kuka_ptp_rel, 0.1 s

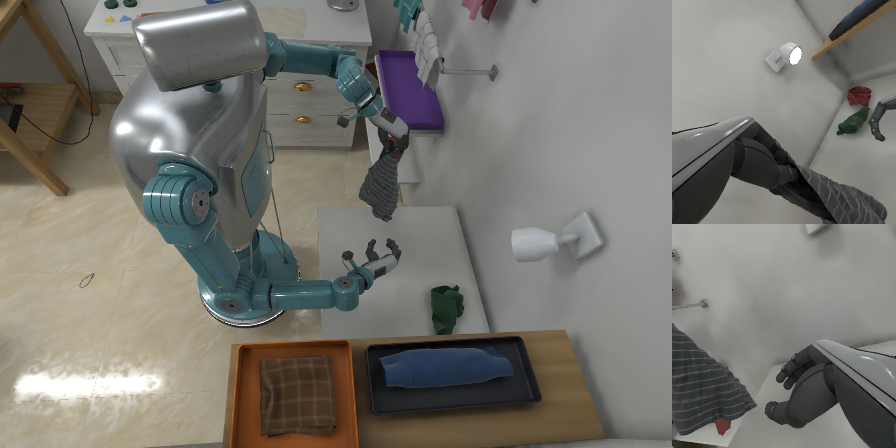R joints 19 13 -10 90 76 -53 8, 514 -69 168, -9 91 -41, 99 12 5, 30, tips 15 24 124, 21 69 125, 4 70 125. L joints 70 40 -55 130 36 -91 56, 497 119 353, 25 -5 -97, -94 24 -26, 0, tips 14 -39 125, 20 -50 126, 4 -47 126. Torso joints 299. Base. Camera 389 -573 1079, -2 51 -86, 98 16 8

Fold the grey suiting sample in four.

R: PTP_REL {A1 0.43, A2 -0.10, A3 -0.13, A4 -0.44, A5 0.16, A6 -0.23, A7 -0.16}
R: GRIP(30.2)
L: PTP_REL {A1 -0.57, A2 1.58, A3 0.92, A4 -0.34, A5 2.92, A6 3.83, A7 -3.71}
